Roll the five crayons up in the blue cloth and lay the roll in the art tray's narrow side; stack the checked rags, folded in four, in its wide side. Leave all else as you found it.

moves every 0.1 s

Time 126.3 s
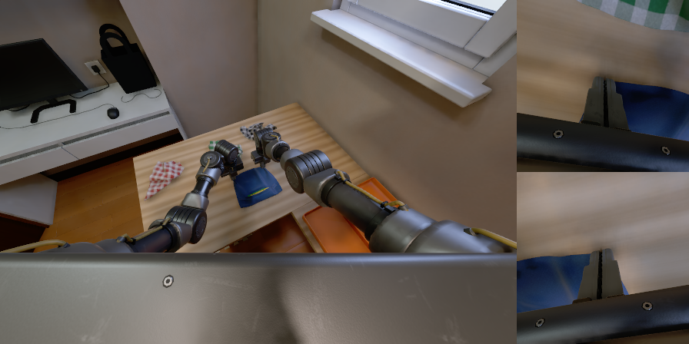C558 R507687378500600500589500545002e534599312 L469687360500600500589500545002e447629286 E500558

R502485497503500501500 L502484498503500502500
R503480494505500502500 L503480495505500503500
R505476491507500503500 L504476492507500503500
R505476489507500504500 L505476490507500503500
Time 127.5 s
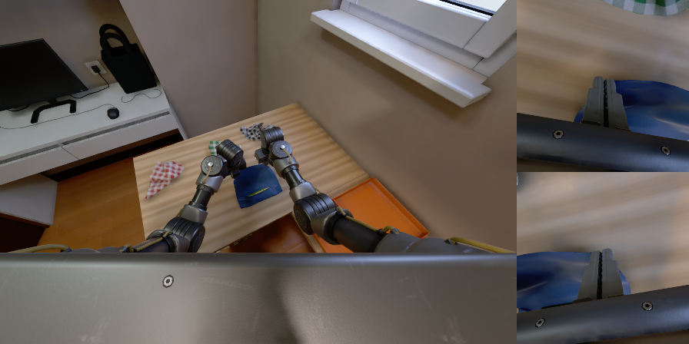C558 R509674373493599514589500545002e542622293 L472674355493599514589500545002e445633279 E500558

hold
hold
Re504500502
hold
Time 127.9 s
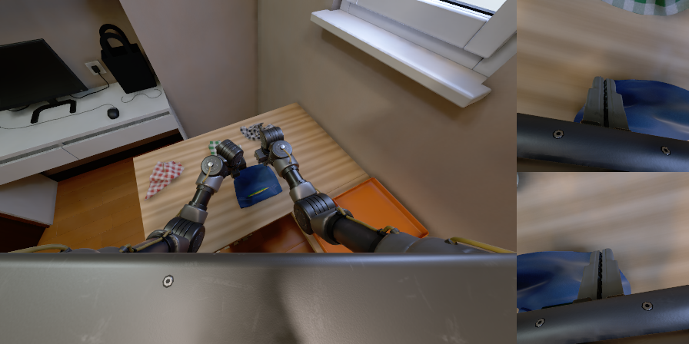C558 R509674373493599514589500545002e543622293 L472674355493599514589500545002e445633279 E500558

Re508498506
hold
Re508495509
Re507494510
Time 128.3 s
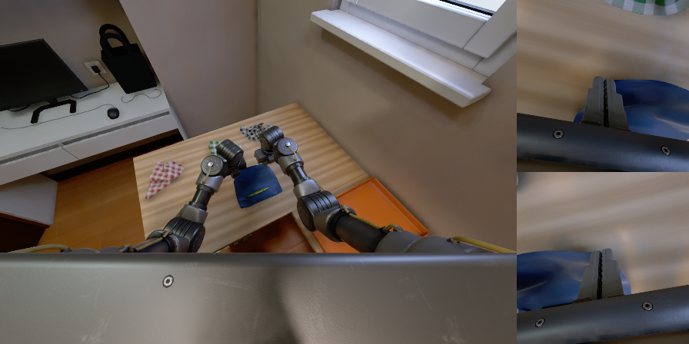C558 R509674373493599514589500545002e545621295 L472674355493599514589500545002e445633279 E500558

Re507493512
Re506492512
R502496498502500501500 L501496497502500501500
R504491493505500503500 L504491491505500503500
